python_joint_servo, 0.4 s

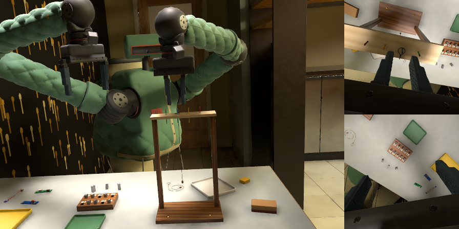R joints 33 123 -13 117 126 -97 16, 434 -600 390, 0 0 -100, 0 -100 0, 110. L joints 114 -17 -84 64 -69 98 -149, 628 -443 339, 0 0 -100, -79 -61 0, 28. Torso joints 459. Camera 1161 -1059 457, -66 73 -19, 75 66 -7
right.servo_j([0.570, 2.152, -0.219, 2.045, 2.191, -1.690, 0.282])
right.gripper.move(0.110)
left.servo_j([1.990, -0.294, -1.472, 1.119, -1.200, 1.711, -2.600])
left.gripper.move(0.028)
torso.move(0.459)

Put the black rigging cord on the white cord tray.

left.servo_j([1.978, -0.291, -1.480, 1.134, -1.207, 1.699, -2.593])
